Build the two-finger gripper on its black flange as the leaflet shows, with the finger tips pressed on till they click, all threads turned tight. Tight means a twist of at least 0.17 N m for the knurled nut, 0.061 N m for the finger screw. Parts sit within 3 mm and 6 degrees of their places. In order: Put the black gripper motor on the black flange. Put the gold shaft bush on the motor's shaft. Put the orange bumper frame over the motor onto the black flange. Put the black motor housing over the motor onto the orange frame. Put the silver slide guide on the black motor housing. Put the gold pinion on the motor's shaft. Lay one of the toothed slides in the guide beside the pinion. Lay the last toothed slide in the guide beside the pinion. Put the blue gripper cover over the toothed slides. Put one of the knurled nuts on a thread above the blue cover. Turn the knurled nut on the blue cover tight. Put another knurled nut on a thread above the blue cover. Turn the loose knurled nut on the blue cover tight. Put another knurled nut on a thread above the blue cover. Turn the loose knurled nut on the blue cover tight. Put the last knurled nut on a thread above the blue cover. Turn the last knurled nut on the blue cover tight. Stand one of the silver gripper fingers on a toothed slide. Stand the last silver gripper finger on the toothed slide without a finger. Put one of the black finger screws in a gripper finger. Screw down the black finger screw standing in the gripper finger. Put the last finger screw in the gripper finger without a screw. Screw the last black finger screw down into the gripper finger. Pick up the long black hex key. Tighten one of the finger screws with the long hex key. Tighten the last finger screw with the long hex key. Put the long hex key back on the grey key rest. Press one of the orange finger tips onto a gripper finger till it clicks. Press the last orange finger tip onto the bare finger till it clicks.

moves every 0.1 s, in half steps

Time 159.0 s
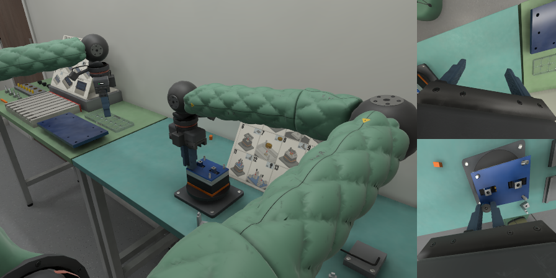C527 R479634461500600500562500422019e570567373 L406611522500600500473500596088e297560456

R503496499501610498500
R503496499501610498500
R503496499501608498500
R503496499501584498500e490498510
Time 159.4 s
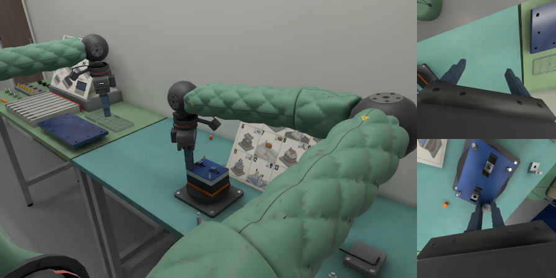C527 R479634461500600500495500400019e569566374 L406611522500600500473500596088e297560456

R503496499500558500500
R503496499502532501500
hold
hold
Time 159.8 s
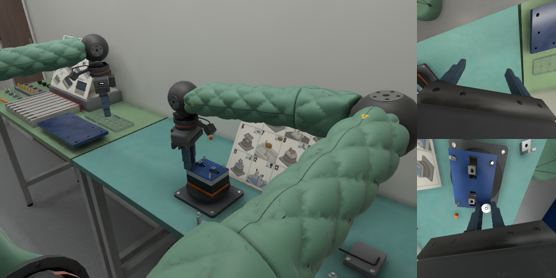C527 R479634461500600500458500409019e569565373 L406611522500600500473500596088e297560456

hold
R502496496501498498510
R502496496501498498505
hold
hold
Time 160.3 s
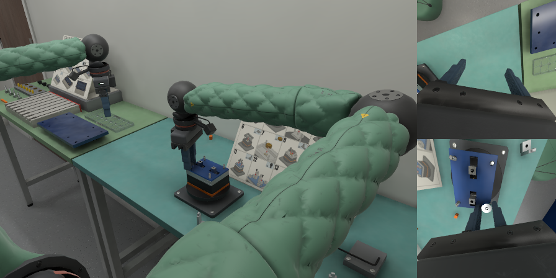C527 R479634461500600500458500409024e569565373 L406611522500600500473500596088e297560456

R501496498500480500500
R501492498500444500500
R499488497500414500500
R499488497500398500500
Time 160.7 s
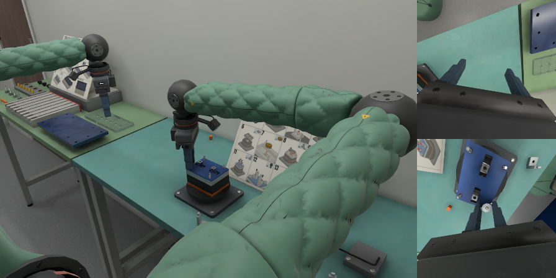C527 R479633461500600500494500400024e569565373 L406611522500600500473500596088e297560456

R502490496500392500500e493506508
R502494496500388500500
R501496498500388500500
R499498497500388500500
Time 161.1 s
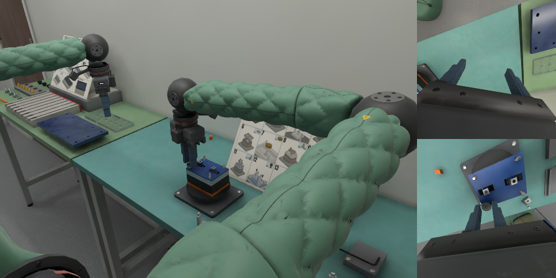C527 R479632461500600500561500421024e569566373 L406611522500600500473500596088e297560456

R501496498500390500500
R502496496500388500500
R500496496500388500500e493508508
R499498497500388500500
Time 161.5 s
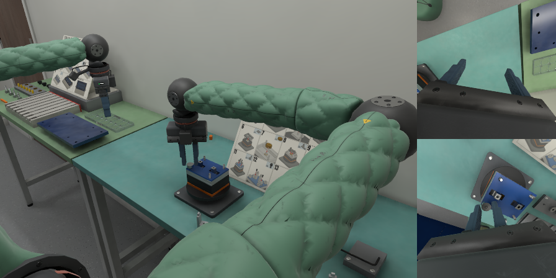C527 R479632461500600500600500491024e570567373 L406611522500600500473500596088e297560456

R499498497502390501500
R502498496500392500500
R502496496500390500500
R499496497500386500500e493510508
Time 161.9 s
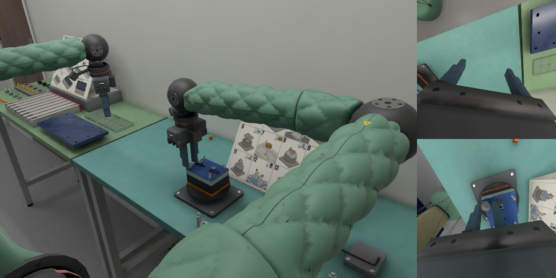C527 R479632461500600500566500575024e570568373 L406611522500600500473500596088e297560456

R499498497500390500500
R499496497500390500500
R502498496500388500500
R502498496500392500500e493508508
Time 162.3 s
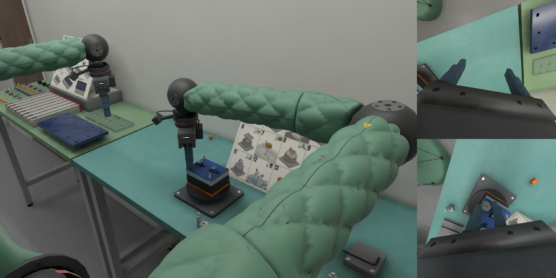C527 R479632461500600500488500599024e570570373 L406611522500600500473500596088e297560456

R501496498500392500500 Le515512510
R499496497500390500500
R499500497500390500500
R501502498500390500500
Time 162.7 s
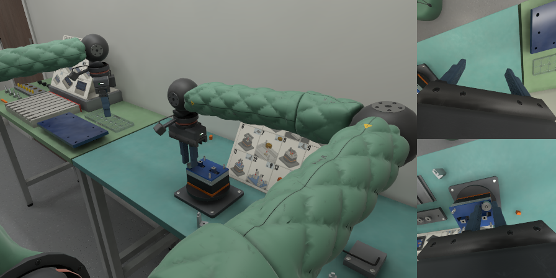C527 R479633461500600500420500560024e570570373 L406611522500600500473500596088e297561456

R501504498500388500500
R500506496500388500500e493512508
R500504496500402500500
R501502498501426498500
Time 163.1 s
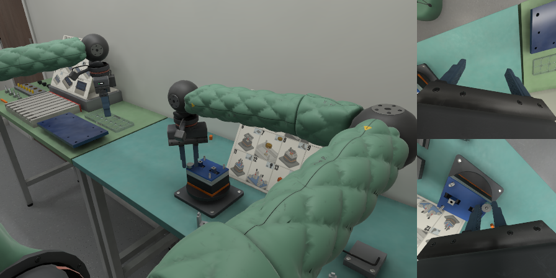C527 R479634461500600500401500485024e570571373 L406611522500600500473500596088e297560456

R501500498500454500476
R499496497500480500500
hold
hold
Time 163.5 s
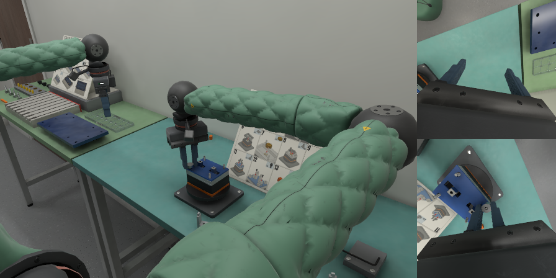C527 R479634461500600500406500465019e570572373 L406611522500600500473500596088e297560456

hold
hold
R502496496500538500500
R502496496502576501500
R502496496502596501500
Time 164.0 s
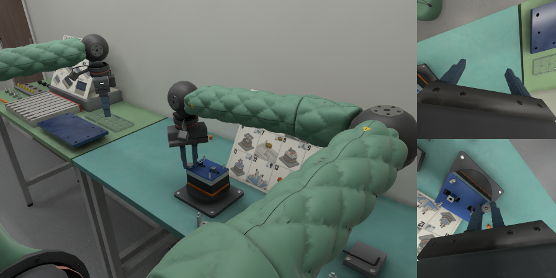C527 R479634461500600500400500491019e570572373 L406611522500600500473500596088e297560456

R502496496500606500500
R501496498500610500500
R499496497500612500500e493504508
R499496497500612500500
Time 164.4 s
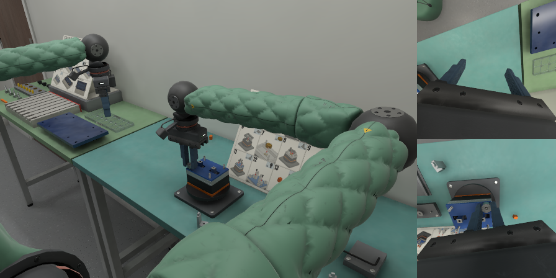C527 R479635461500600500425500566019e570572373 L406611522500600500473500596088e297560456

R499496497500610500500
R501496498502610501500e492504507
R501496498502610501500
R501496498502610501500
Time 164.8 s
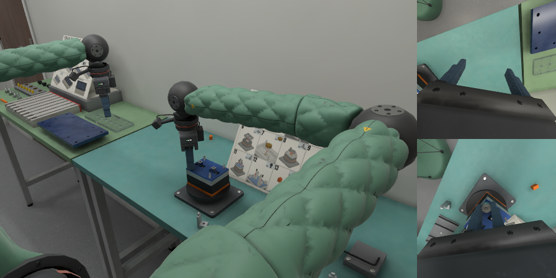C527 R479635461500600500499500600019e570571373 L406611522500600500473500596088e297561456

R501496498502610501500
R501496498502610501500
R500496500502610501500
R500496500500610500500e493504508
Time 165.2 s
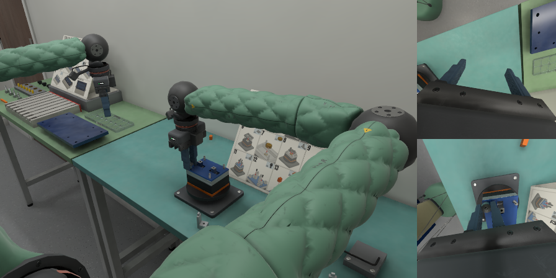C527 R479635461500600500572500570019e570572373 L406611522500600500473500596088e297561456

R500496500500612500500
R500496500503610499500
R500496500503610499500
R500496500502612501500e493502508 Le512504507
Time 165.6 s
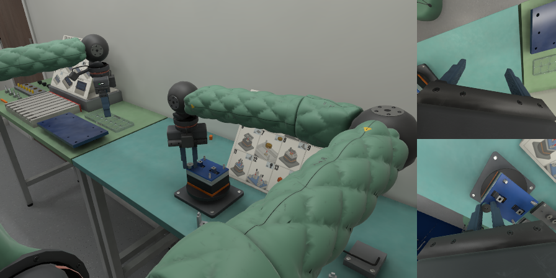C527 R479635461500600500600500493019e570572373 L406611522500600500473500596088e297560456

R502496501500612500500
R503496499500608500500
R503496499503610499500
R503496499503610499500
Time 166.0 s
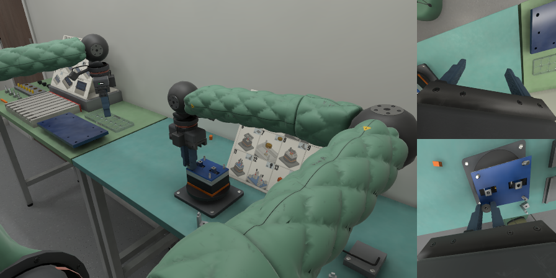C527 R479635461500600500563500422019e570571373 L406611522500600500473500596088e297560456

R503496499501612498500
R503496499500612500500e490502510
R503496499500606500500
R503496499500586500500
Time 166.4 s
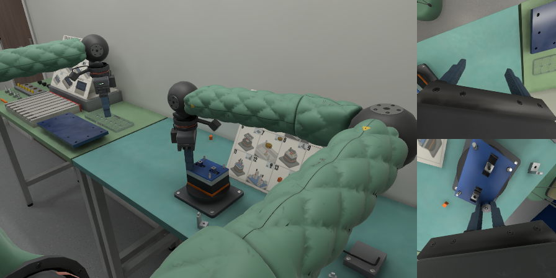C527 R479635461500600500486500401019e570571373 L406611522500600500473500596088e297561456

R503496499501560498500
R503496499501532498500
hold
hold
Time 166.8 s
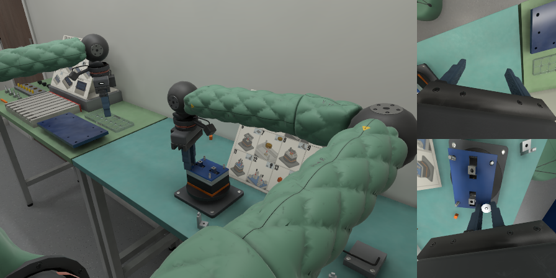C527 R479635461500600500458500409019e570571374 L406611522500600500473500596088e297561456

R504496497500498500510
R504496497500498500505
hold
hold
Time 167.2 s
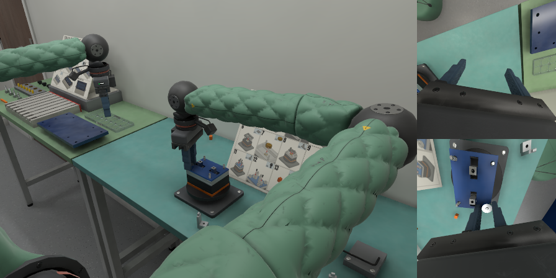C527 R479635462500600500459500409024e570571373 L406611522500600500473500596088e297561456

hold
hold
R499496497502494501500
R499494497502464501500
R499490497500430500500
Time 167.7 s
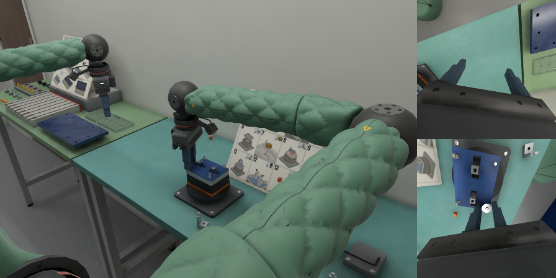C527 R479634462500600500463500407024e570571373 L406611522500600500473500596088e297561456

R499488497501404498500
R501488498501392498500
R502492496500392500500
R502494496500388500500
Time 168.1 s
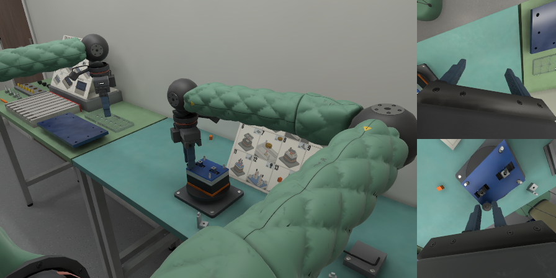C527 R479633462500600500542500409024e570571373 L406611522500600500473500596088e297561456

R500496496500388500500e494502506
R499498497500388500500
R499496497500388500500
R501496498500388500500
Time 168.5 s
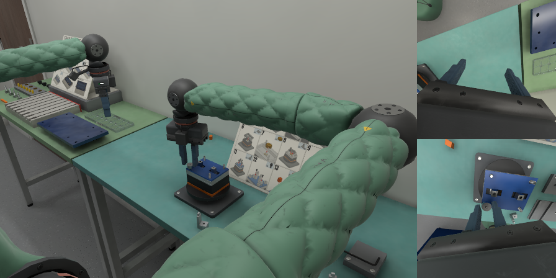C527 R479633461500600500592500461024e570571373 L406611522500600500473500596088e297561456

R501496498500388500500
R502498496500390500500
R500498496500390500500
R500498496500388500500e494502506
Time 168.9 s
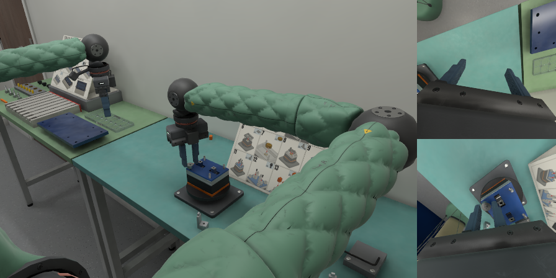C527 R479633461500600500586500550024e570572373 L406611522500600500473500596088e297561456

R499498497500388500500
R501496498500388500500
R501496498500388500500
R502498496500388500500
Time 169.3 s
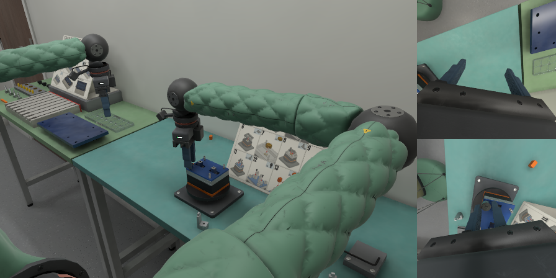C527 R479632462500600500520500598024e570572373 L406611522500600500473500596088e297562456

R500498496500390500500
R499496497500388500500e493508508
R501496498500388500500
R501498498500388500500
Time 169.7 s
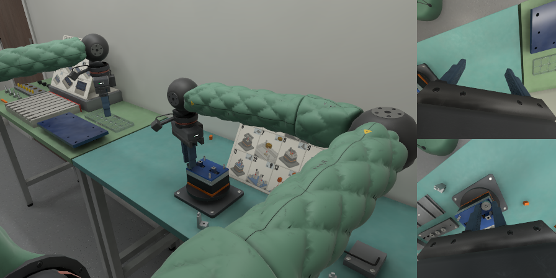C527 R479632462500600500441500581024e570572373 L406611522500600500473500596088e297561456

R500504496500390500500
R499504497500390500500e494506506
R501504498500392500500
R501504498500394500500
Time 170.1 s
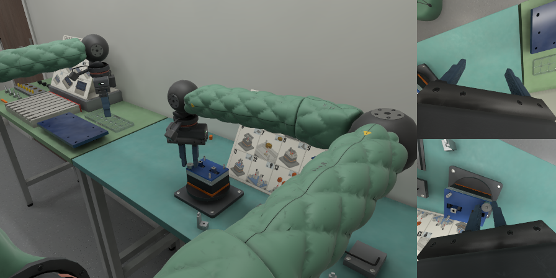C527 R479634462500600500401500512024e570573373 L406611522500600500473500596088e297562456

R502502496500414500500
R500500496500442500476
R500496496500468500500
hold
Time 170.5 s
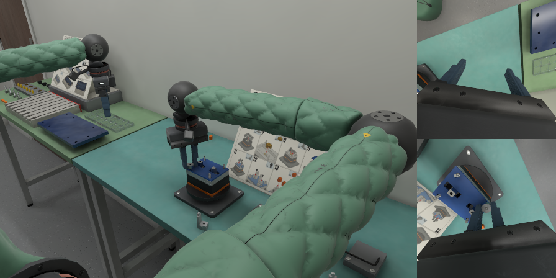C527 R479635461500600500406500465020e570574373 L406611522500600500473500596088e297562456

hold
hold
hold
R501496498500538500500
R501496498500578500500
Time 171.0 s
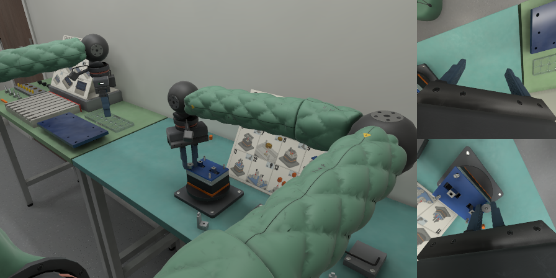C527 R479635461500600500405500468020e570574373 L406611522500600500473500596088e297562456

R501496498500600500500
R501496498500608500500e493504508
R501496498500610500500
R501496498500610500500
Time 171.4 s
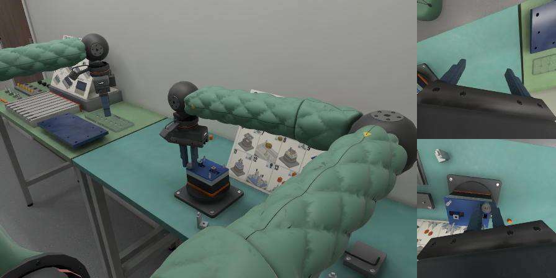C527 R479635461500600500414500551020e570574373 L406611522500600500473500596088e297560456

R501496498500610500500e493504508 Le514508508
R501496498500612500500
R501496498501608498500
R501496498501612498500
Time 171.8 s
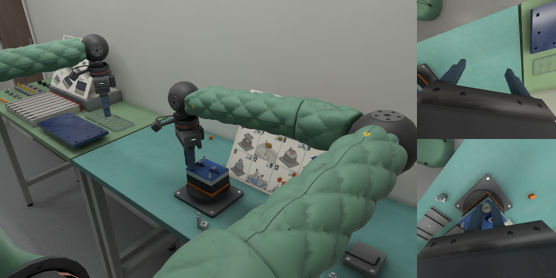C527 R479635461500600500478500598020e570574373 L406611522500600500473500596088e297561456

R501496498502612501500
R501496498502610501500
R501496498502610501500e494504506
R501496498503610499500
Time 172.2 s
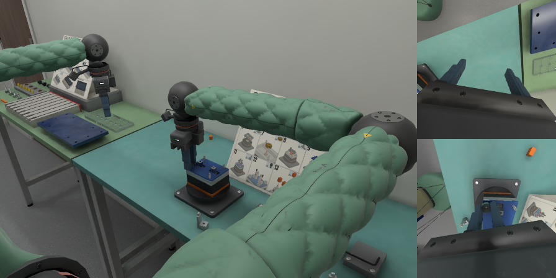C527 R479635461500600500549500587020e570574373 L406611522500600500473500596088e297561456

R500496500501610498500
R500496500500610500500
R500496500502610501500e494504506
R501496498503610499500
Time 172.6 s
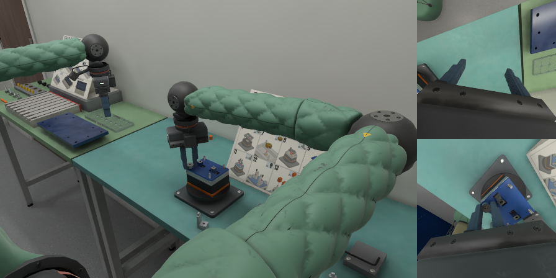C527 R479635461500600500599500513019e570574373 L406611522500600500473500596088e297561456

R501496498503612499500
R501496498502608501500
R501496498500610500500e494500506
R501496498500610500500
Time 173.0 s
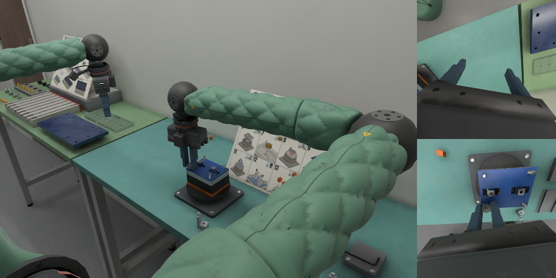C527 R479635461500600500576500435019e570573373 L406611522500600500473500596088e297561456

R501496498500606500500
R503496499500588500500
R501496498500564500500
R501496498501536498500
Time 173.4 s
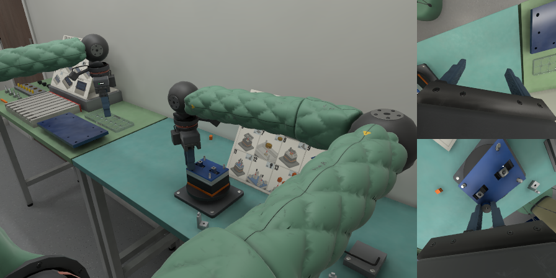C527 R479635461500600500524500403020e570573373 L406611522500600500473500596088e297561456

hold
hold
hold
R501496498502502501510
R501496498502502501504
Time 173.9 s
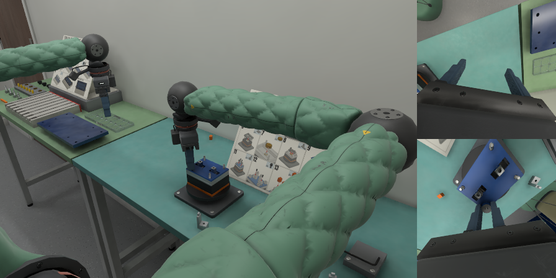C527 R479635461501600500518500402020e570573373 L406611522500600500473500596088e297561456

R501492498
R501486498
R499474497
R499458497
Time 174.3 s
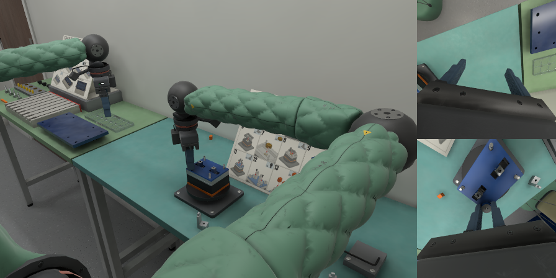C527 R479633462500600500518500402024e570573373 L406611523500600500473500596088e297561456

R506444494502496501500
R515458485500486500500
R529470480500472500510
R545482472500460500500
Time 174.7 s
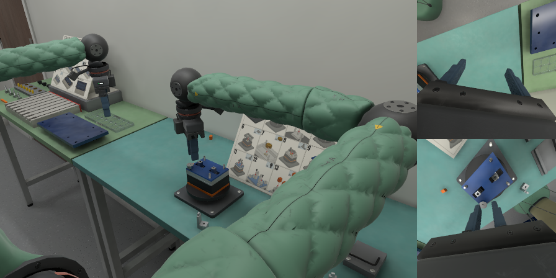C527 R483625459500600501533501405024e573568370 L406611522500600500473500596088e297561456

R560494462500446500500
R573504451498432499500
R584510443498422499500
R590514440500416500500
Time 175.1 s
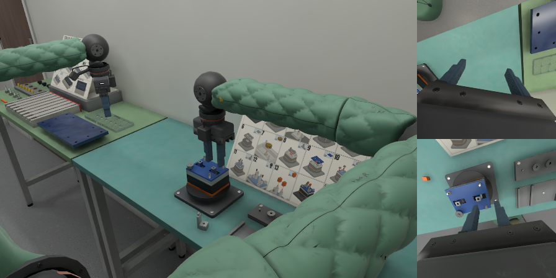C527 R500626449501600500576500434034e583570357 L406611522500600500473500596088e297561456

R590516440499416502500e547514423
R590518440498414499500
R586516443500414500500
R585516444500418500500
